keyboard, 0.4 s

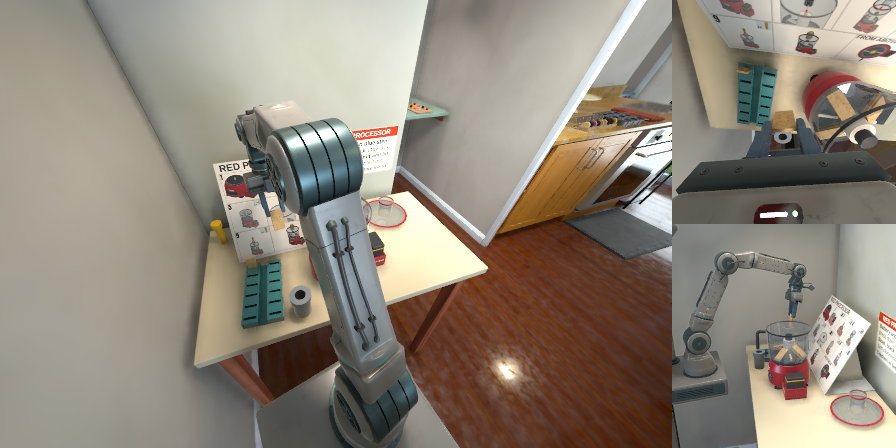R -180 404 524, 7 99 -12, 87 0 50, 34. Base. Camera 684, 0 66 75, 100 0 0

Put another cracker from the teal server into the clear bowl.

> d58 r69 s4 k3 q9 l2 x2
